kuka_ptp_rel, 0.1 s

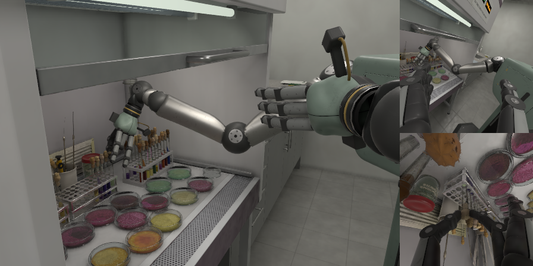R joints 56 12 37 64 5 -95 -148, 741 -518 971, 52 14 -84, -28 96 -1, 11, tips 0 -16 144, 23 82 144, 0 12 146, -23 82 144. L joints 120 68 -117 114 13 60 -153, 442 101 1263, -23 -97 -7, -95 21 25, 126, tips 0 76 145, 23 -74 147, 0 -74 147, -23 -74 147. Torso joints 701. Camera 763 520 1357, -30 -91 -30, -95 31 0

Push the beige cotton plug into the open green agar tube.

R: GRIP(11.7)
R: SET_thumb({thumb_x 0.0, thumb_y -1.5, thumb_z 0.5})
R: SET_middle({middle_x 0.0, middle_y 2.0, middle_z 0.5})
